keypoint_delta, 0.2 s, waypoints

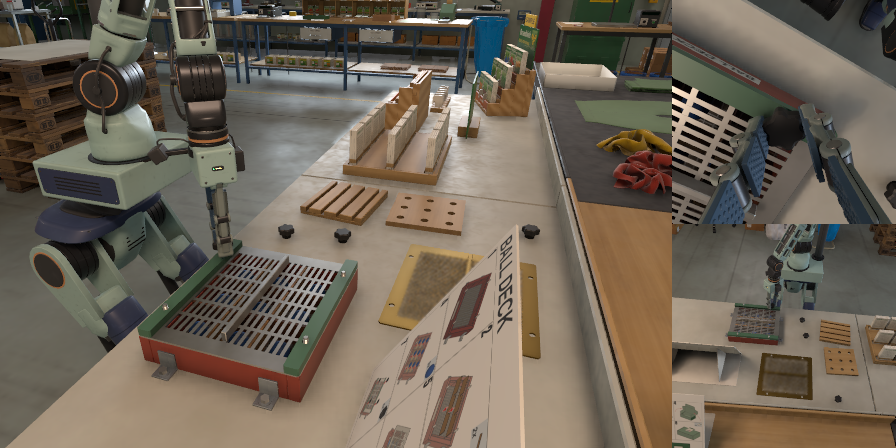R -204 411 726, 0 100 0, -43 0 90, 31. Base. Camera 500, 0 46 89, 100 0 0

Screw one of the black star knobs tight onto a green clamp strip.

R499500500500500479499500520 B500500500
